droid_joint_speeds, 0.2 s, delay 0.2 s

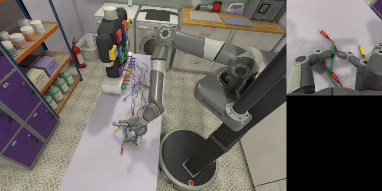R joints -17 86 47 118 30 -48 7, 245 532 20, 9 62 -78, 99 4 14, 14, tips 0 -20 157, 30 122 159, 0 17 160, -30 125 157. Torso joints 960. Base. Camera -99 689 887, 51 -39 -76, -58 -81 3

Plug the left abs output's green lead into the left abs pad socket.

[0.01, 0.02, -0.01, 0.00, -0.02, 0.00, 0.01, 0.91, 0.000, 0.000, 0.000, 0.000, 0.000, 0.000, 0.000, 0.000, 0.000, 0.000, 0.000, 0.000, 0.000, 0.000, 0.000, 0.00]
